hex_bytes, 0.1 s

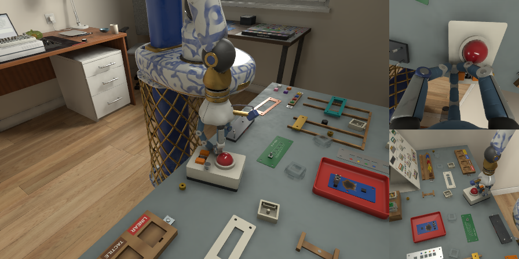R 50 411 531, 0 100 1, -75 1 -66, 12, tips 0 -14 147, 13 7 146, -12 7 146. Base. Camera 480, -1 56 83, 100 2 0

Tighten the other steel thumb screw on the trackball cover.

8057F580480980FACFFFF8008017F38008008008007F47FF800800800
